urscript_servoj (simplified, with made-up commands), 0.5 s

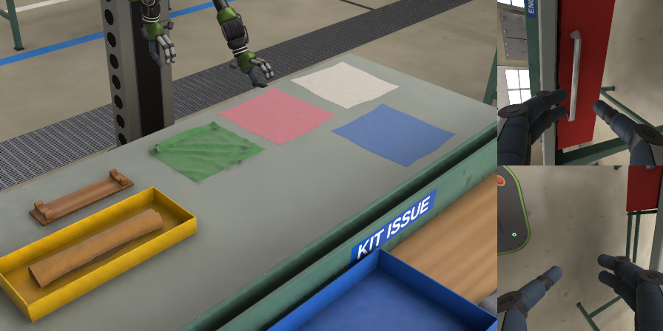R joints -33 -36 119 5 -91 32, 251 -141 841, 50 1 -87, 87 1 50, 44, tips 0 -31 146, 12 30 147, -12 30 146. L joints -19 -14 74 -17 -33 30, 480 148 755, 94 0 -35, -35 1 -94, 32, tips 0 25 146, 12 -24 147, -12 -24 147. Torso joints 731. Base. Camera 1912 -1353 1724, -60 59 -54, 69 72 2
right: servoj([-0.5840, -0.6329, 2.0832, 0.0931, -1.5962, 0.5660])
right: rq_move(166)
right: set_thumb([0.000, -0.031, 0.146])
right: set_index([0.012, 0.030, 0.147])
right: set_middle([-0.012, 0.030, 0.146])
left: servoj([-0.3235, -0.2426, 1.2999, -0.2908, -0.5814, 0.5209])
left: rq_move(191)
left: set_thumb([0.000, 0.025, 0.146])
left: set_index([0.012, -0.024, 0.147])
left: set_middle([-0.012, -0.024, 0.147])
set_torso([0.731])
set_base([0.000, 0.000, 0.0000])

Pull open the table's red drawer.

right: servoj([-0.5852, -0.6334, 2.0833, 0.0931, -1.5955, 0.5671])
right: set_thumb([0.000, -0.032, 0.146])
left: servoj([-0.2901, -0.1129, 1.0256, -0.5713, -0.3202, 0.7759])
